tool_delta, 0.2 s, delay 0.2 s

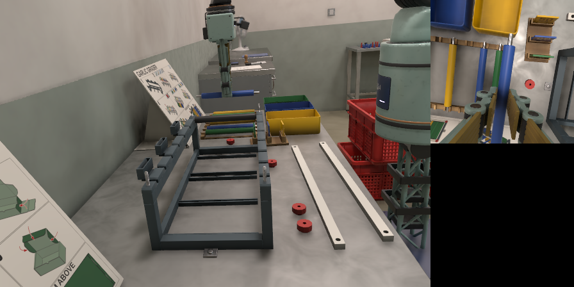R 22 201 1141, 0 100 2, -11 2 -99, 19. Base. Camera 372, -3 32 95, 100 9 0

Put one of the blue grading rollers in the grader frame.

R501604480498500500492 B500500500
